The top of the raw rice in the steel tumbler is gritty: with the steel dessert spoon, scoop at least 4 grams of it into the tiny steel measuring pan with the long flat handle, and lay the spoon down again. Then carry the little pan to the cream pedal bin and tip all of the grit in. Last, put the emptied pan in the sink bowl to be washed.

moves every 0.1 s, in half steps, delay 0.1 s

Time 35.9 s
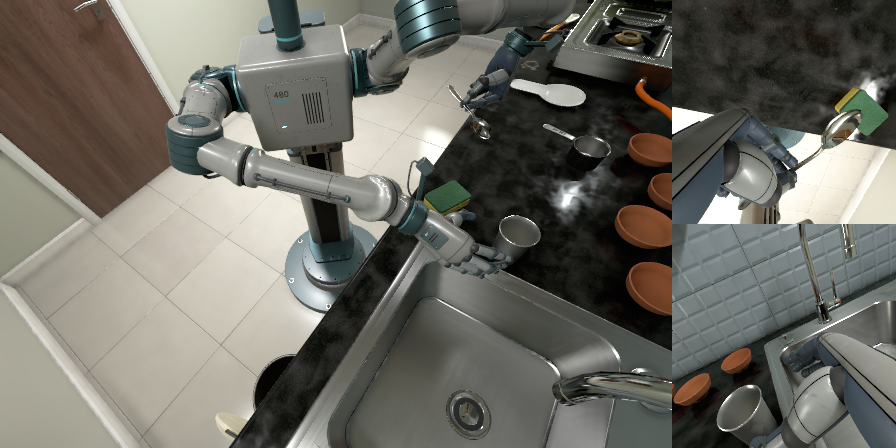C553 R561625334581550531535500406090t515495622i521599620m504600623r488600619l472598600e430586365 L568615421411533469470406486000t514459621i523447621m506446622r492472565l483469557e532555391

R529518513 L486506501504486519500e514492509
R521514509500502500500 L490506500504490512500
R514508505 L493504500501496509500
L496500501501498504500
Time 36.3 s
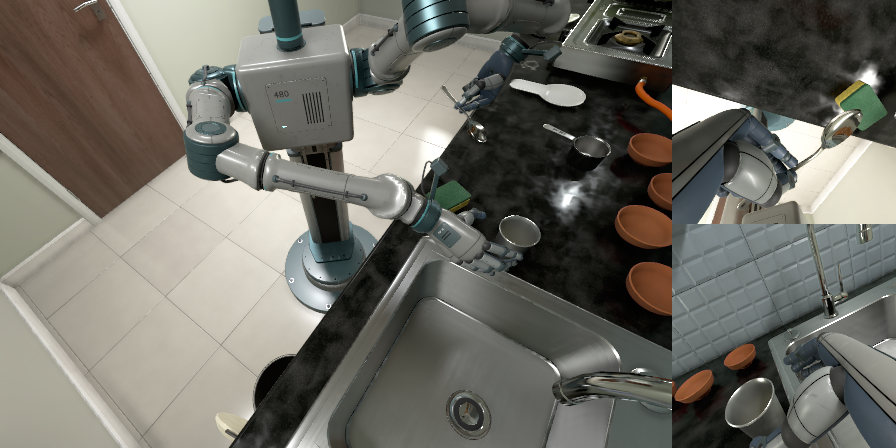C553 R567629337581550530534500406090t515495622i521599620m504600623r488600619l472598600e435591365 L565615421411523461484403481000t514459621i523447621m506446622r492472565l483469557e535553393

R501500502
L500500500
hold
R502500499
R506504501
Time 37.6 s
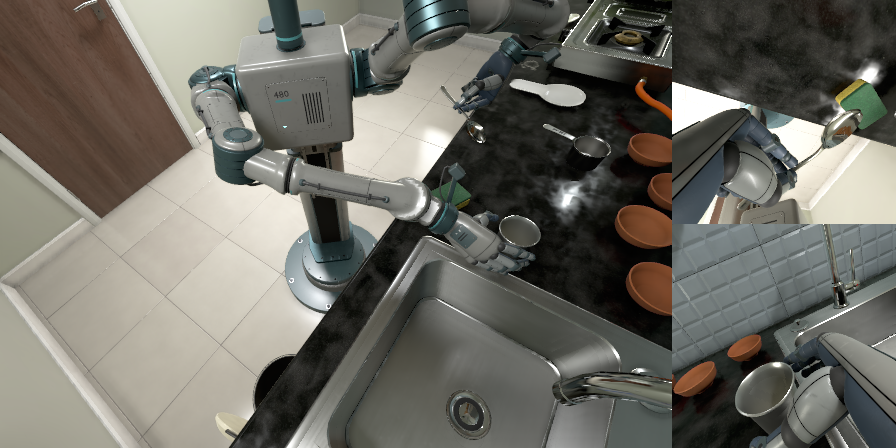C553 R577637341581550530535500406090t515495622i521599620m504600623r488600619l472598600e446598369 L565616421411522461485403480000t514459621i523447621m506446622r492472565l483469557e535553393

R514512505
R507506503
hold
R500500500
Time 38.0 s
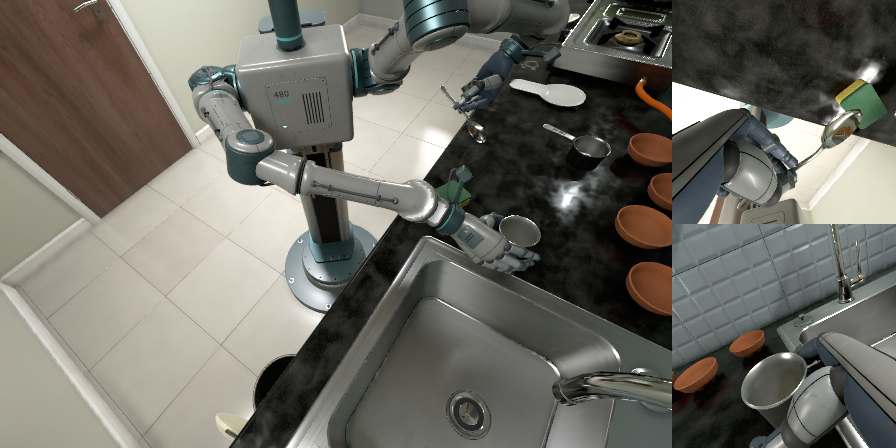C553 R580640342581550530534500406090t515495622i521599620m504600623r488600619l472598600e450600370 L565616421411522461485403480000t514459621i523447621m506446622r492472565l483469557e535553393

hold
Rt500505500i500496501m500496499r500495500l500496502
hold
Ri500496501m500496500
Rt500505500m500494500r500496500l501496502
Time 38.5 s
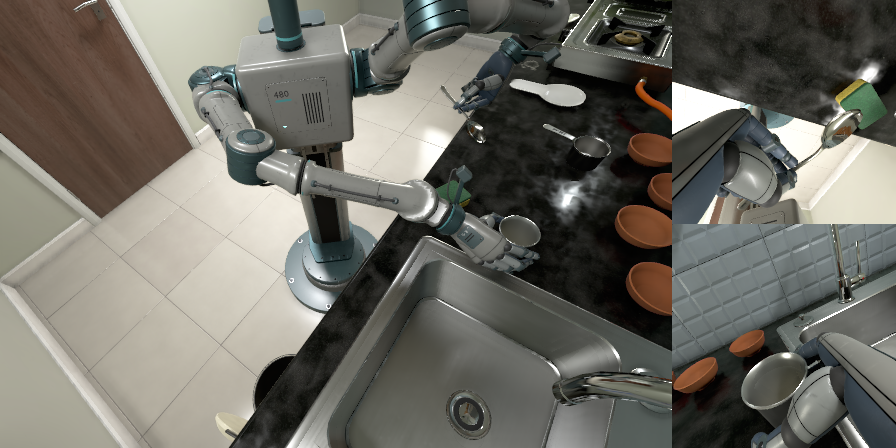C553 R580640342581550530534500406084t515498622i521597621m504597623r488597620l472596602e450600371 L565615421411522461485403481000t514459621i523447621m506446622r492472565l483469557e535553393

Rm500494500r500495500l501496502
Rt500504500i500498500
Rt500504500m500495500r500496500l500496502
Ri500494501m500495500r500496500l500496501
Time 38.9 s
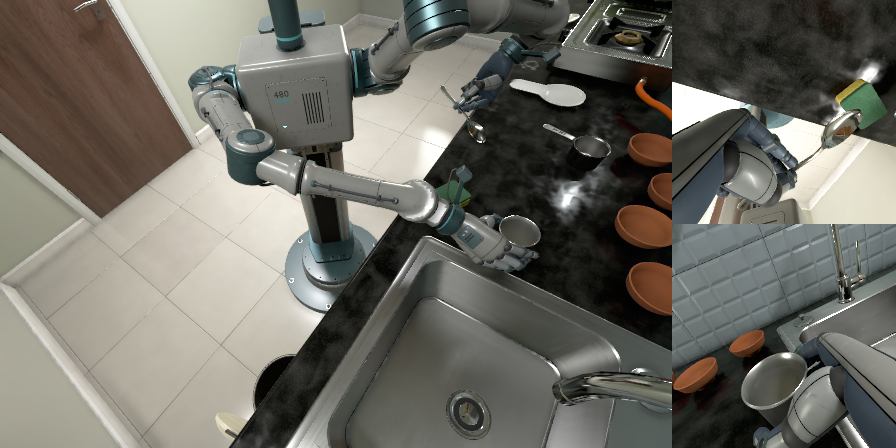C553 R580640342581550530534500406074t515503622i521594622m504591623r488591620l472591604e450600371 L565615421411522461485403481000t514459621i523447621m506446622r492472565l483469557e535553393

Rt500503500i500487501m500495500r500495500l500496501
Rt500503500i500487501m500495500r500496500l500497501
Rt500503500m500495500r500495500l500501500
Rt500501500i500497500m500495500r500495500l500501500
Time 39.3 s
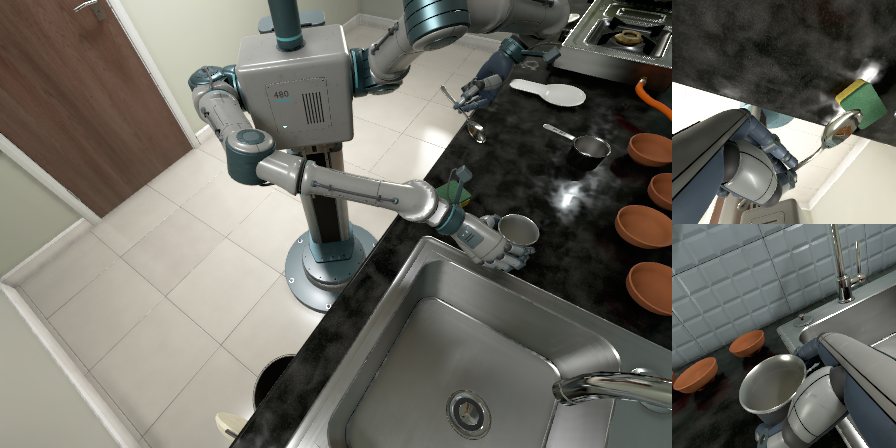C553 R580640342581550530534500406062t516507622i521582623m504585623r488586620l472586605e450600370 L565615421411522461485403481000t514459621i523447621m506446622r492472565l483469557e535553393

Rt499498500i500499500m500495500r500495500l500497501
Rm500495500r500495500
Rm500495500r500495500l500496501
Rm500495500r500495500l500495501
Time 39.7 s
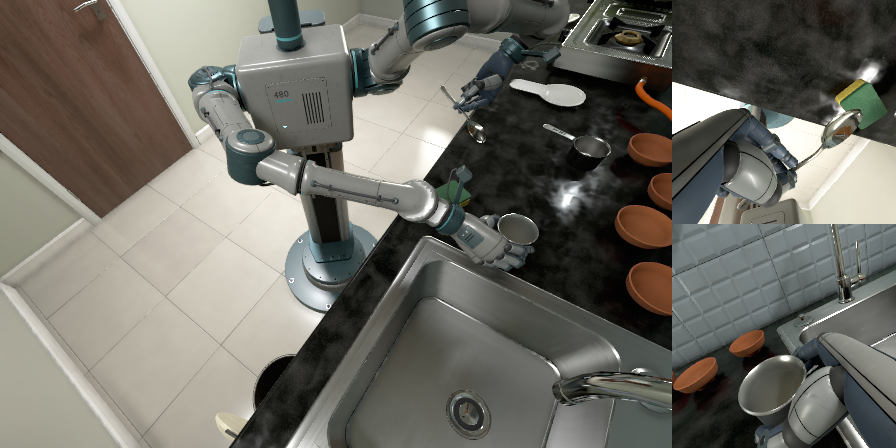C553 R580640342581550530534500406060t515505622i521581623m504580623r488581620l472585606e450600370 L565615421411522461485403481000t514459621i523447621m506446622r492472565l483469557e535553393

Rt500510500i500494500m500499500r500495500l500492502
Rt501521498i500489499m500498499
Rt501528496i500486499m500495499r500496499
Rt501525496m500493498
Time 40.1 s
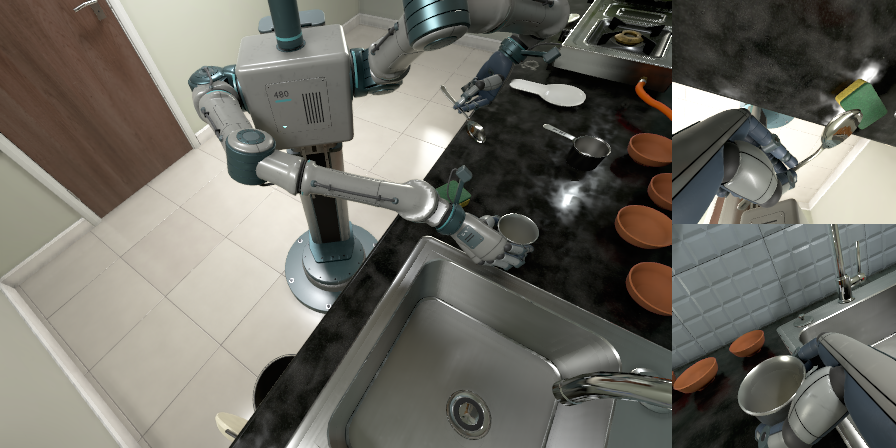C553 R580640342581550530534500406056t516508623i521579623m504579623r488577620l472576607e450600370 L565615421411522461485403481000t514459621i523447621m506446622r492472565l483469557e535553393

Ri499485499m500492498
hold
Rt499523495
hold
hold
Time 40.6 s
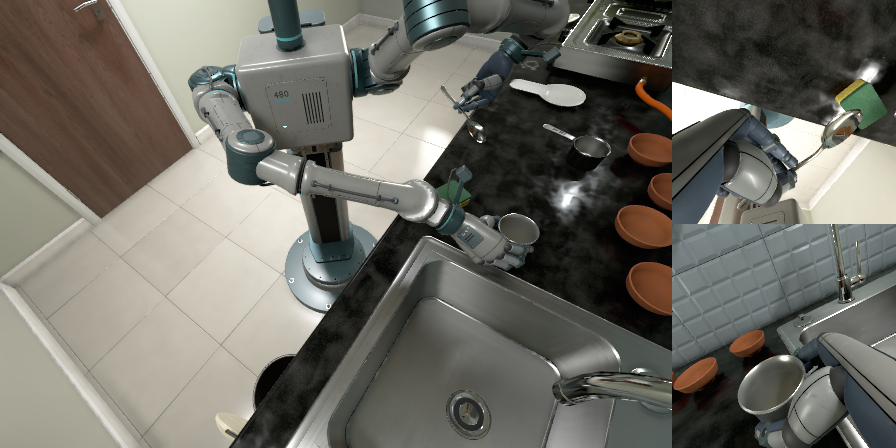C553 R580639342581550530534500406055t516509623i521580623m504579623r487577619l472576608e450600370 L565615421411522461485403481000t514459621i523447621m506446622r492472565l483469557e535553393

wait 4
R500494500
R500486500500498500500t498523495
R498474501
R498466501
R498470501
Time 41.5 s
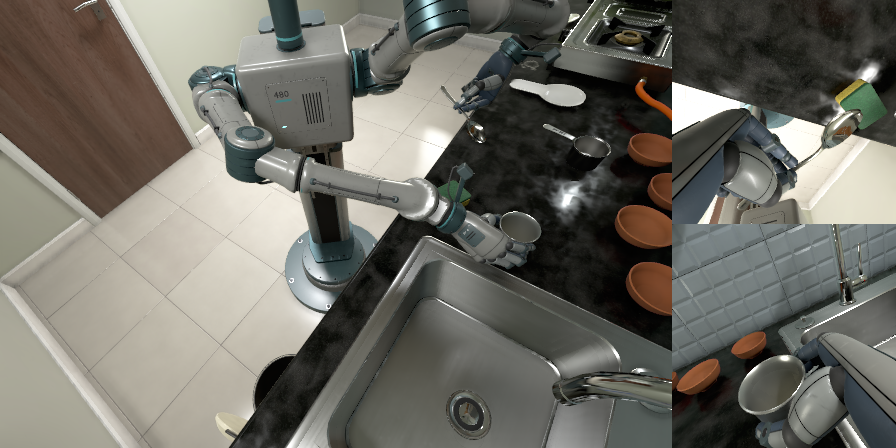C553 R580637342581550530535500406055t515509623i521580623m504579623r487577619l472576608e450598371 L565616421411522461485403480000t514459621i523447621m506446622r492472565l483469557e535553393

R500480500e497494500
R500490500e500504497
R500496500502500499500
hold
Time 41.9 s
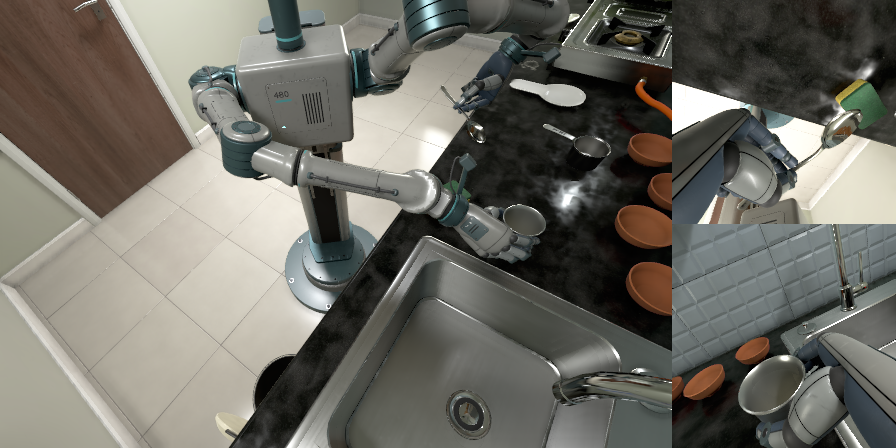C553 R580632342581550530535500406055t515509623i521580623m504579623r487577619l472576608e449595370 L565616421411522461485403481000t514459621i523447621m506446622r492472565l483469557e535553393

hold
R500498503496498501500
R500494507493498500500
R502490513488496501500t498523495r501496500
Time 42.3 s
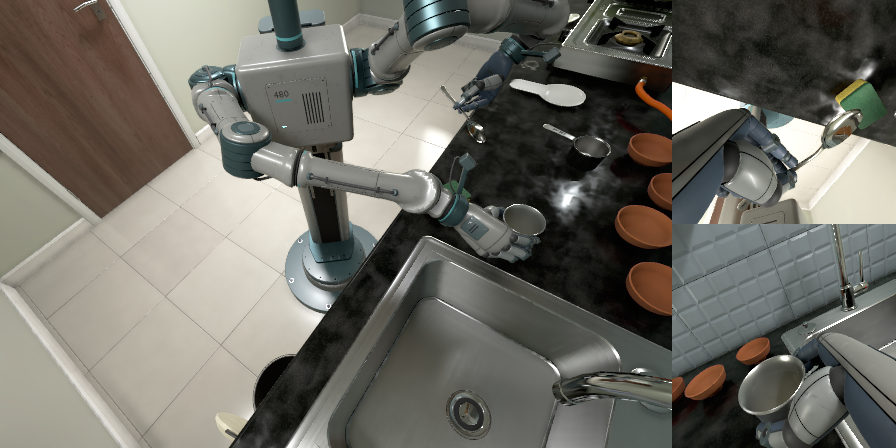C553 R580632342581550530536499407055t515509623i521580623m504579623r487577619l472576608e449595370 L565616421411522461485403481000t514459621i523447621m506446622r492472565l483469557e535553393

R503486518486492501500
R502482523480490500500
R500480527476490500500
R501478532471488501500
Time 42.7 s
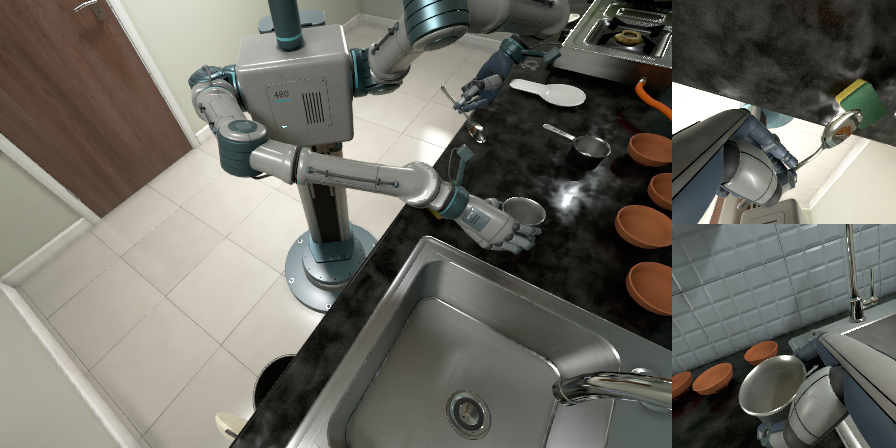C553 R581629346579554529540489409055t514509623i521580623m504579623r488578620l472576608e448594370 L565616421411522461485403481000t514459621i523447621m506446622r492472565l483469557e535553393

R502478530471486501500
R502482530471486501500
R501486532471486501500
R501490532470486499500
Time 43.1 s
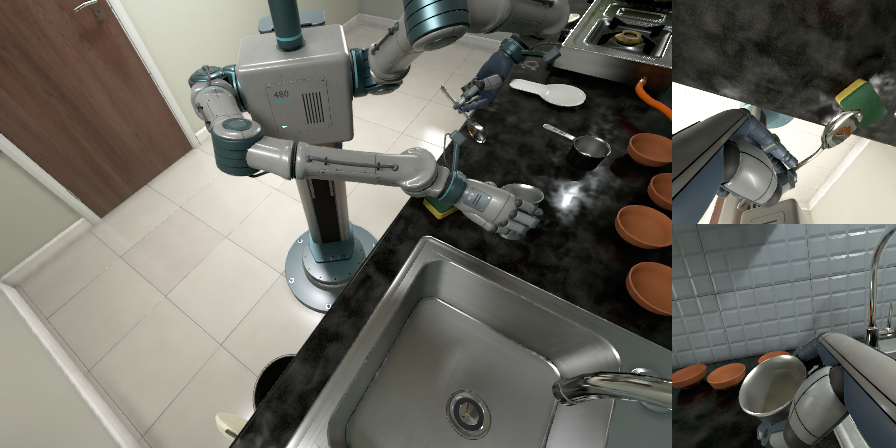C553 R581625352576560524549470418055t514509623i521580623m504579623r488578620l472576608e446593369 L565615421411522461485403481000t514459621i523447621m506446622r492472565l483469557e535553393

R500492527471488501500
R499496526471488501500
R500498527471486501500
R499502526471486501500
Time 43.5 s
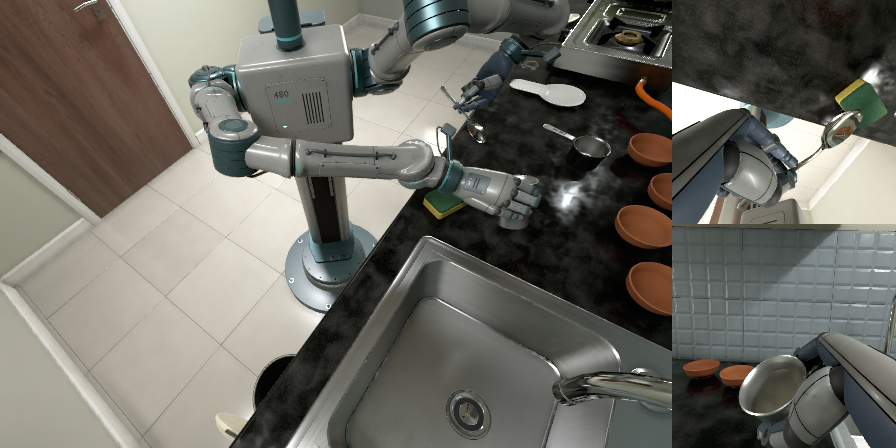C553 R581624358574564518555456430055t514509623i521580623m504579623r488578620l472576608e445593369 L565615421411522461485403481000t514459621i523447621m506446622r492472565l483469557e535553393

R498500524471486501500
R499500523471488501500t501523495r500495499
R499502523471488501500
R498504524474486502500
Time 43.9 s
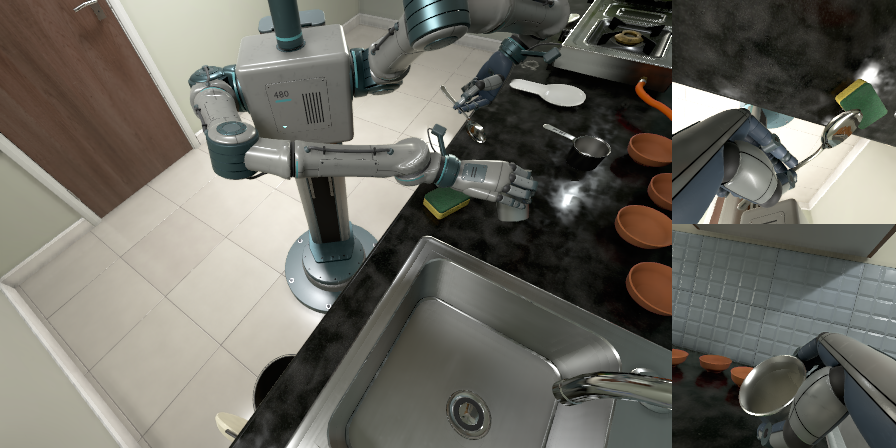C553 R580624363572568509563441449055t514509623i521580623m504579623r488578620l472576608e444594368 L565615421411522461485403480000t514459621i523447621m506446622r492472565l483469557e535553393

R496504522474486502500
R497504520474488502500
R497504517477490502500
R497504517480490500500
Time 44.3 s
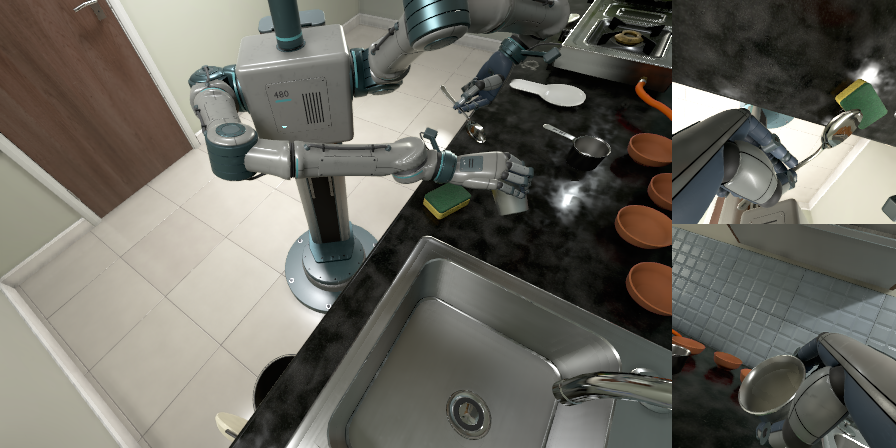C553 R580625368571570502567433468056t515509623i521580623m504579623r487577619l472576608e444594368 L565615421411522461485403481000t514459621i523447621m506446622r492472565l483469557e535553393

R497504517480492500500
R496504515483494500500
R496504515486492501500
R497506517486492501500
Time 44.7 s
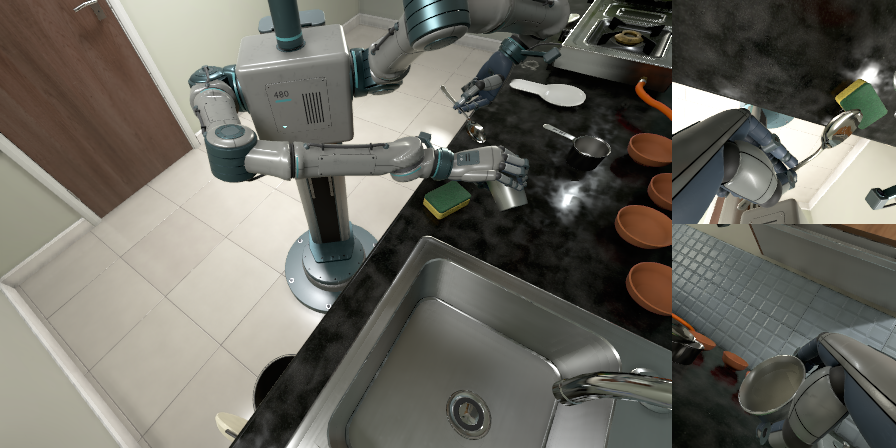C553 R579626371571570496569429483055t515509623i521580623m504579623r487577619l472576608e443595368 L565615421411522461485403481000t514459621i523447621m506446622r492472565l483469557e535553393

R498506514486494501500
R498504514487494502500e499508498
R497504512488494501500e499506498
R498504511490496500500
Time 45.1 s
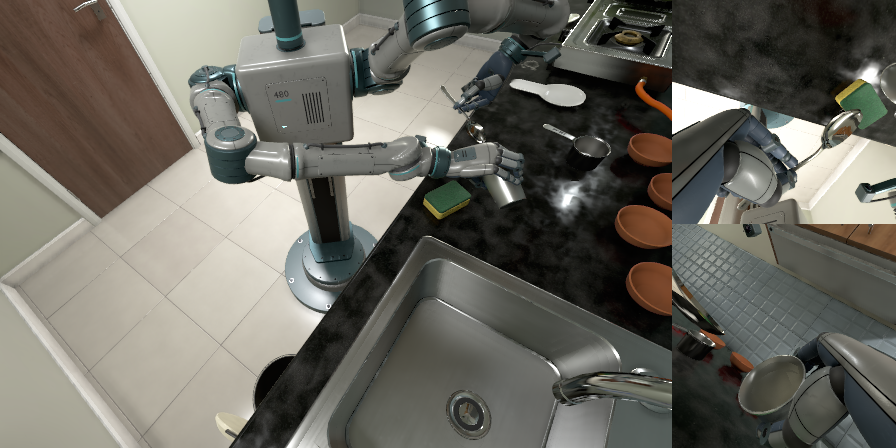C553 R579627374571570493570429493055t515509623i521580623m504579623r487577619l472576608e443596367 L565615421411522461485403481000t514459621i523447621m506446622r492472565l483469557e535553393

R499502508493496500500t498523495m501493499
R499502506493496500500
R498500504
R500500503
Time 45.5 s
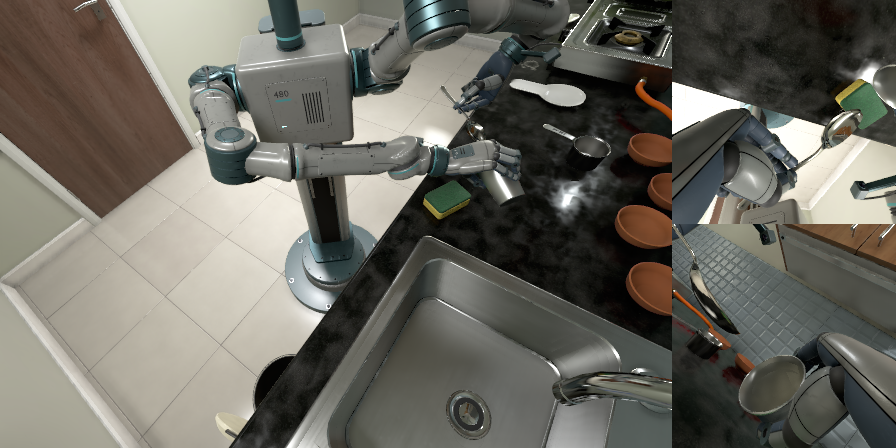C553 R578628376571569490570428501056t515509623i521580623m504579623r487578619l472576608e443596367 L565616421411522461485403481000t514459621i523447621m506446622r492472565l483469557e535553393

hold
hold
hold
hold
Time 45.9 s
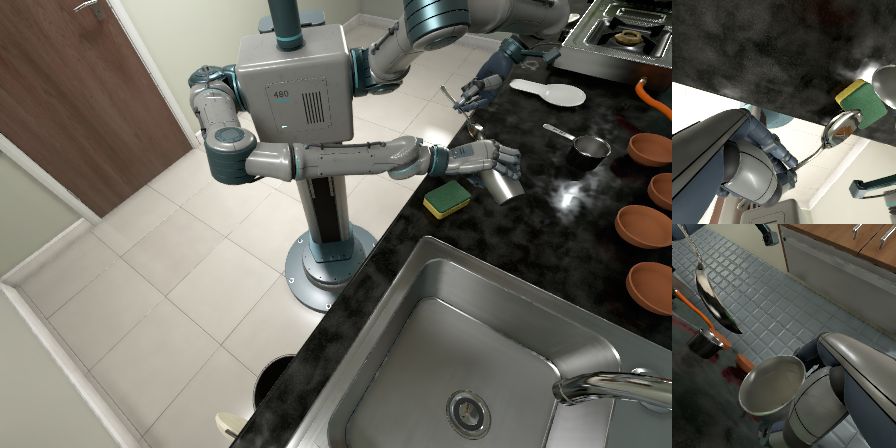C553 R578628376571569490570428502056t515509623i521580623m504579623r487578619l472576608e443596367 L565615421411522461485403481000t514459621i523447621m506446622r492472565l483469557e535553393

hold
R498500501497500500500 L501502494
L500506490498500501500
R500500500496500498500 L503510483500502503500
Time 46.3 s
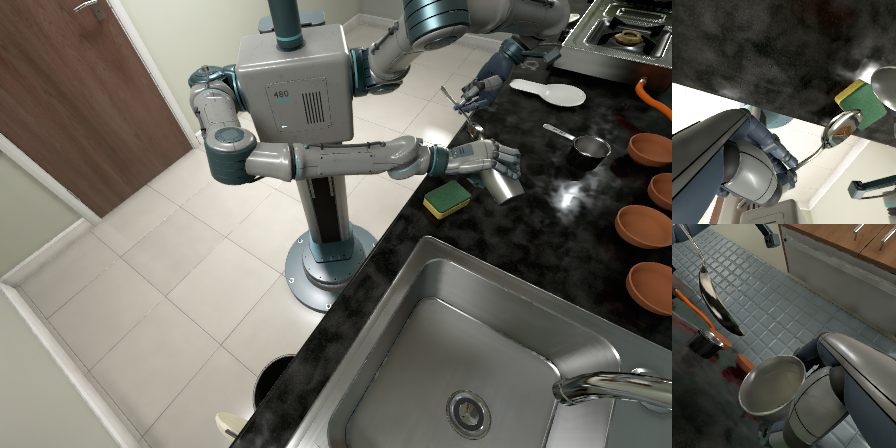C553 R578628377571569489570428502056t514509623i521580623m504579623r487578619l472576608e443596367 L565616420411522461485403481000t514459621i523447621m506446622r492472565l483469557e535553393

R500500500493500497500 L504514478500502503500
R500500500492500499500 L504518472500502503500
R498500501493500497500 L504520468499502506500e504508495
L505518466501502504500
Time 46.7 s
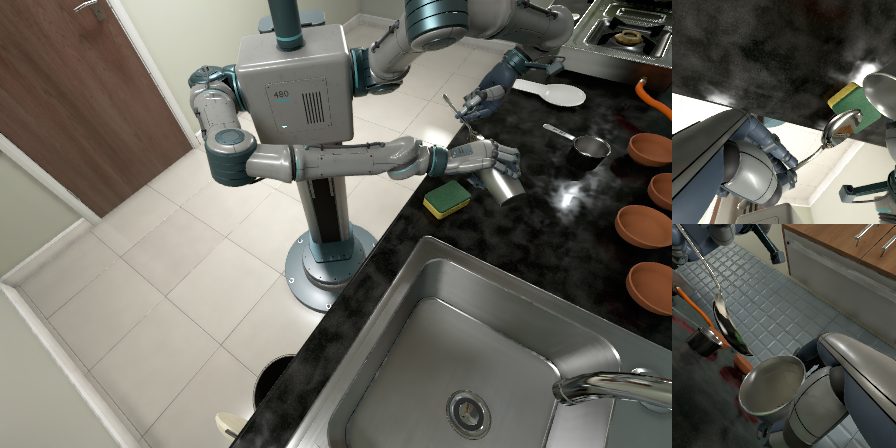C553 R578628376572568486569428506056t514509623i521580623m504579623r487578619l472576608e442597367 L566619415409519462487403481000t514459621i523447621m506446622r492472565l483469557e535553393

R500500500497500500500 L508516467502502503500
R500500500497500500500 L508512467504502505500
L509510469505500504500
L512508469506500501500
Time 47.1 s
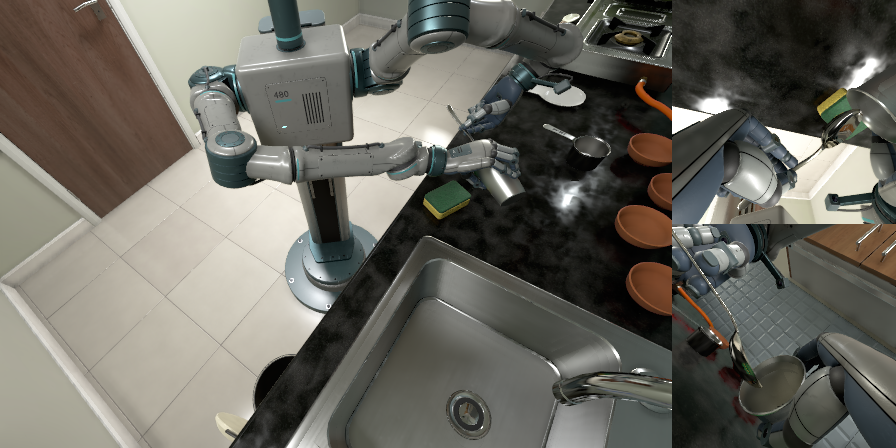C553 R578628376573567485568427507056t514509623i521580623m504579623r487578619l472576608e442598367 L567622408408516464491403479000t514459621i523447621m506446622r492472565l483469557e536554392

L511508470506500501500e501506494
L509506471e502506496
L507504475
L506504478
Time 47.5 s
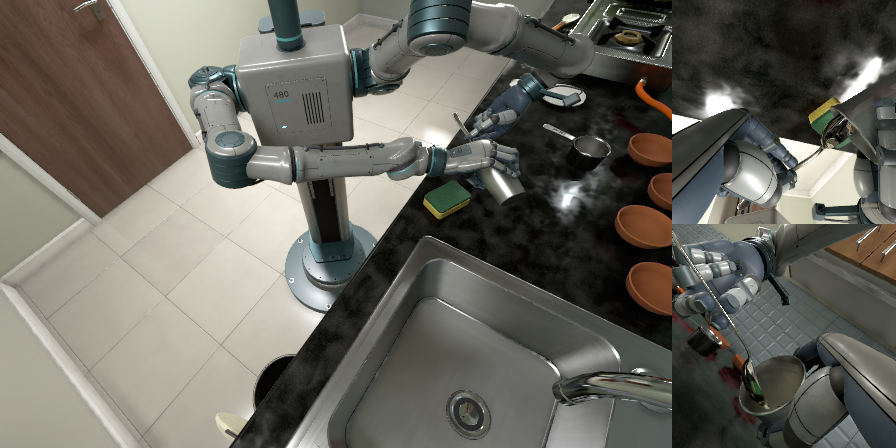C553 R578628376573567485568427507056t514509623i521580623m504579623r487578619l472576608e442598367 L569624401408517465491403476000t514459621i523447621m506446622r492472565l483469557e536555392

L507504483
L509504481497498500500
L508502480
Rt500523495i500485499m500492499 L508502480
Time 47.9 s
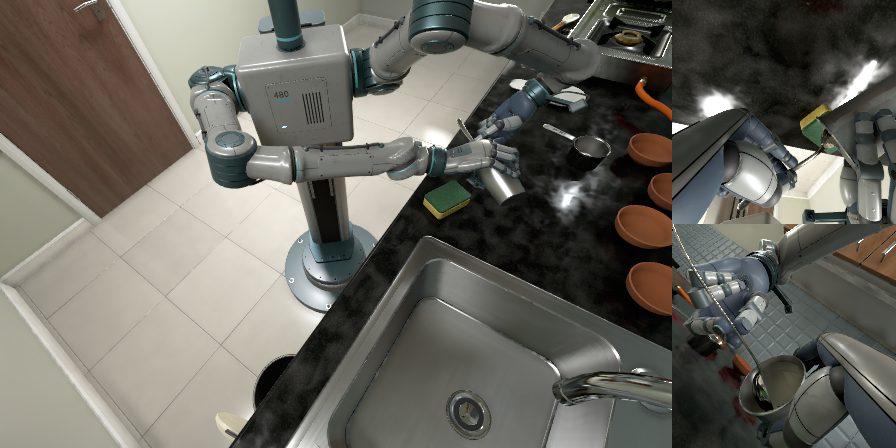C553 R578628376573567485568427507056t514509623i521580623m504579623r487578619l472576608e442598367 L571625397408517465491403477000t514459621i523447621m506446622r492472565l483469557e537554393

L506504481499500498500
L506504478e502506496
L508502480497500500500e502506496
L505504484496500498500
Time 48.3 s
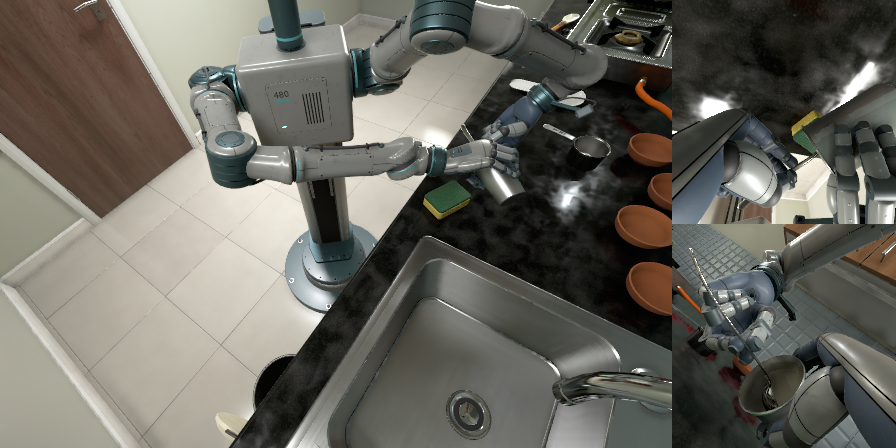C553 R578628376573567485568427507056t515509623i521580623m504579623r487578619l472576608e442598367 L573625392408517464491403478000t514459621i523447621m506446622r492472565l483469557e538554393

L503506488493500497500
L501506492490500497500
L500506497486500495500
L500508503484500495500
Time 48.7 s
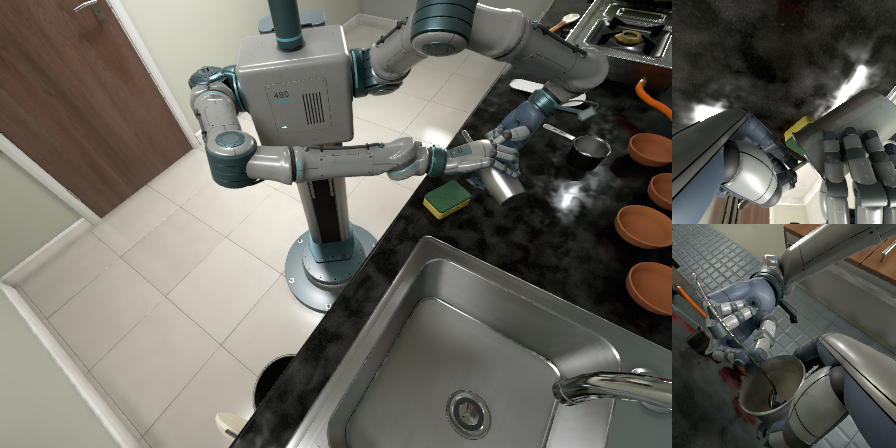C553 R578628376573567485568427507056t515509623i521580623m504579623r487578619l472576608e442598367 L573627390408517463489402484000t514459621i523447621m506446622r492472565l483469557e538555392

L500508503483500493500
L500508503483500493500
L498510504481500494500
L498510504481500494500e508504497
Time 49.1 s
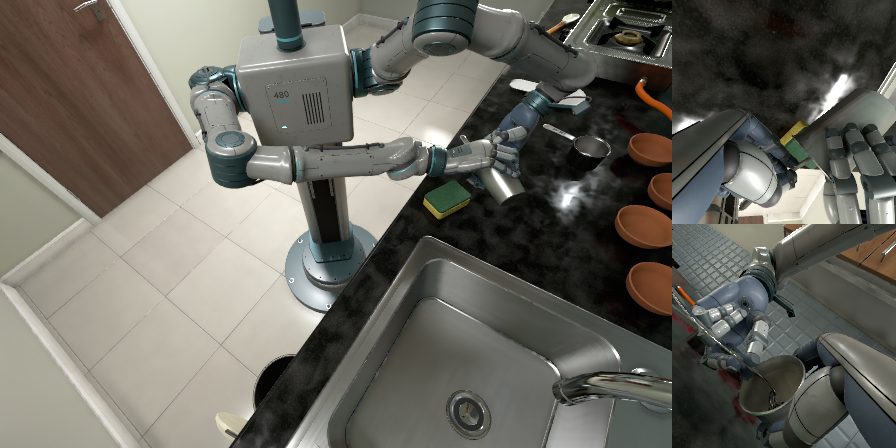C553 R578628376573567485568427507056t515509623i521580623m504579623r487578619l472576608e442598367 L573629390409516461484401497000t514459621i523447621m506446622r492472565l483469557e539555392

L499508506483500493500e506506495
L497510507483500493500i499506498m500505498e507504500
L497510510481500494500e510504503
L497508510484500495500
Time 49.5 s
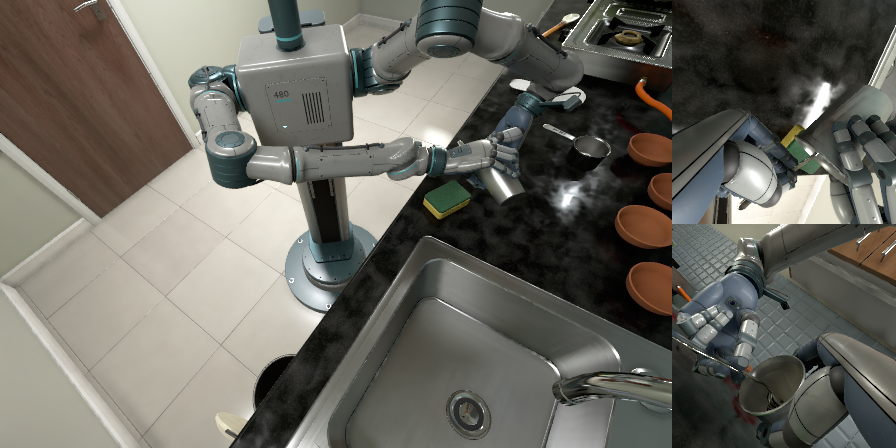C553 R578628376573567485568427507056t515509623i521580623m504579623r487578619l472576608e442598367 L573631391410515459479403510000t514459621i523447621m506446622r492472565l483469557e540556392

L497506512486500495500
L493502515489500495500m499506497
L492500516493500497500
L495498516
